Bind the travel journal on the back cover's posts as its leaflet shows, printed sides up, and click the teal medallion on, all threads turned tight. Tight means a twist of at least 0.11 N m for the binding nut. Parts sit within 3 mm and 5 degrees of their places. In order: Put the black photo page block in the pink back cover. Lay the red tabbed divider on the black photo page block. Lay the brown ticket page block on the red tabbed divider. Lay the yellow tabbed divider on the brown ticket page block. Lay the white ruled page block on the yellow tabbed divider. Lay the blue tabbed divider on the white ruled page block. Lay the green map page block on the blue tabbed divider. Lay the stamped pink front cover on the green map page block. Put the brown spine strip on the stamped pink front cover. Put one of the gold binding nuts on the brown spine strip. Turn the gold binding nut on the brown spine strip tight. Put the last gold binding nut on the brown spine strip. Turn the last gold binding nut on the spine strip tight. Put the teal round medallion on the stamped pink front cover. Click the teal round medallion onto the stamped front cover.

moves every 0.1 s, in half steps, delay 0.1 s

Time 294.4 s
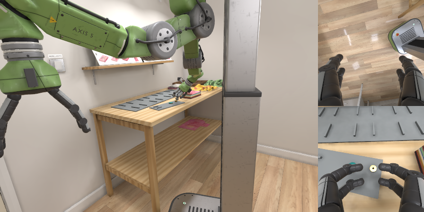C514 R530570574448574542562500578031t519476630i518523631m482524630r482476631e544500477 L440532331500600500580500561126t518574647i518426647m482426647r482574647e499487376

R493498515
hold
hold
hold
R502500501
hold
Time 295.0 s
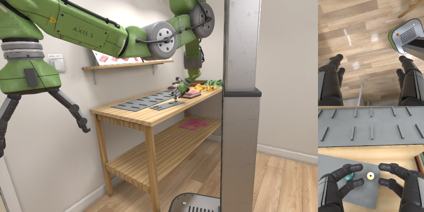C514 R527570578448574542562500578031t519476630i518523631m482524630r482476631e545501480 L440532331500600500580500561126t518574647i518426647m482426647r482574647e499487376

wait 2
R497502501
R494506505
R492510506
R491512508
R492514506
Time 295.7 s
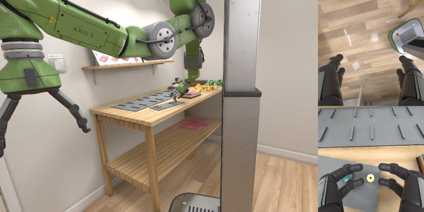C514 R526571579448574542562500578031t519476630i518523631m482524630r482476631e545501481 L440532331500600500580500561126t518574647i518426647m482426647r482574647e499487376

R494514506
R497514503
R500512500
R503510499
R502508501
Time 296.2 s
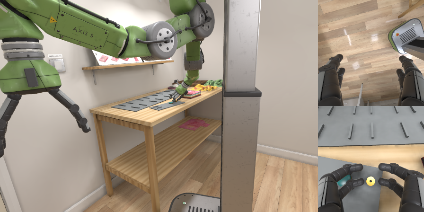C514 R525575580448574542562500578031t519476630i518523631m482524630r482476631e545502482 L440532331500600500580500561126t518574647i518426647m482426647r482574647e499487376

hold
hold
hold
Rt500507500i500495500m500496500r500505500
R501502498r500510500
Ri500495500m500496500r500505500e499518496
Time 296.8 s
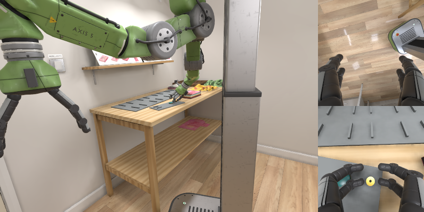C514 R525575580448574542563500578026t519480631i518521631m482522630r482478630e545503483 L440532331500600500580500561126t518574647i518426647m482426647r482574647e499487376

Ri500495500m500496501r500504501
Rt500501500i500495500m500496501r500503501
Rt500501500m500496501e500510500
Rt500498500i500499500m500499500r500501500
Rt500500499i500497498m500497498r500503498
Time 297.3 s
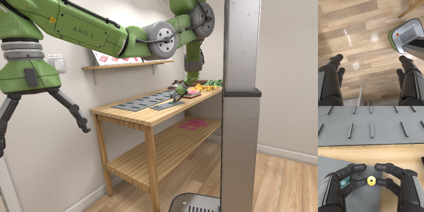C514 R525575580448574542563500578015t519484630i518515631m482517631r482484631e545504482 L440532331500600500580500561126t518574647i518426647m482426647r482574647e499487377

Rt500502498i500495497m500494497r500506497
hold
Rt500503499i500496499m500494498r500506498
Rm500494498r500506498
hold
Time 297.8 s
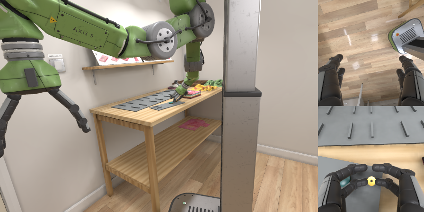C514 R525576580448574542562500578008t519486629i518510628m482516630r482485630e545504482 L440532331500600500580500561126t518574647i518426647m482426647r482574647e499487376

R502498501
R502496501t500499502i500505503m500498501r500501501
R502492501
R503486499i500505502m500497501
R503480497
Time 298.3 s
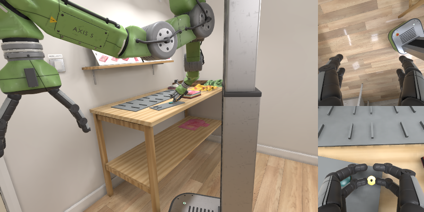C514 R525574580448574542562500578011t519486630i518513631m482517631r482484631e545504482 L440532331500600500580500561126t518574647i518426647m482426647r482574647e499487376

R505472497m500496499
R514454496m500496498r500503499
R526442496m500495498
R553454512r500503498
R576476532m500495497r500504498
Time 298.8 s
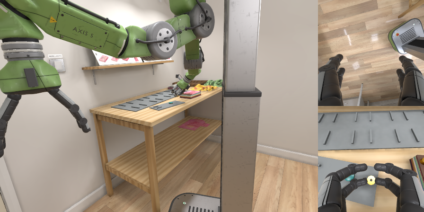C514 R529564579448574542563500578013t519485631i518514631m482516632r482484632e545501479 L439532331500600500580500561126t518574647i518426647m482426647r482574647e499487376

R588490547
R589496549r500505498
R590498547r500505497
R586498546
R573500548r500506497
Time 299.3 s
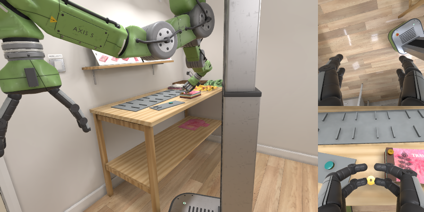C514 R552562591447574542562500578013t519485631i518514631m482515631r482484631e551500495 L440531331500600500580500561126t518574647i518426647m482426647r482574647e499487376

R554504548m500495497
R520510542r500506497
R493512536
R483510522r500507497
R486504510
